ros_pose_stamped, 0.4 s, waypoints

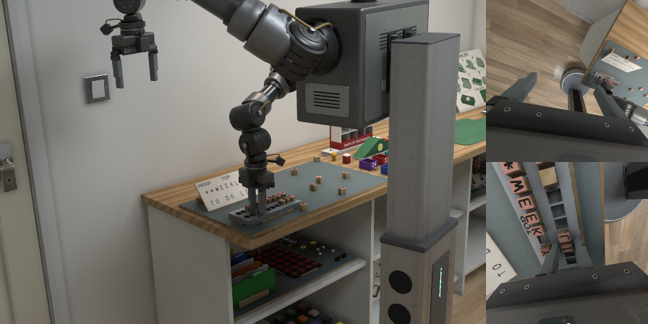R 399 3 49, 0 0 -100, -99 17 0, 30. L 563 289 473, 0 0 -100, 0 -100 0, 110. Base. Camera -715 1408 750, 61 -74 -30, -78 -63 -4
right_pose: {position: {x: 0.3986, y: 0.0032, z: 0.0487}, orientation: {x: -0.644, y: 0.765, z: -0.003, w: 0.000}}
right_gripper: {position: 0.0298}
left_pose: {position: {x: 0.5626, y: 0.2888, z: 0.4731}, orientation: {x: 1.000, y: 0.000, z: 0.000, w: 0.000}}
left_gripper: {position: 0.1100}
base: {forward: 0.0000, left: 0.0000, turn_left: 0.000}

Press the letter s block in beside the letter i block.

right_pose: {position: {x: 0.3897, y: -0.0237, z: 0.0717}, orientation: {x: -0.691, y: 0.723, z: 0.001, w: -0.001}}
left_pose: {position: {x: 0.5631, y: 0.2893, z: 0.4723}, orientation: {x: 1.000, y: 0.000, z: 0.000, w: 0.000}}
base: {forward: -0.0001, left: 0.0000, turn_left: 0.000}
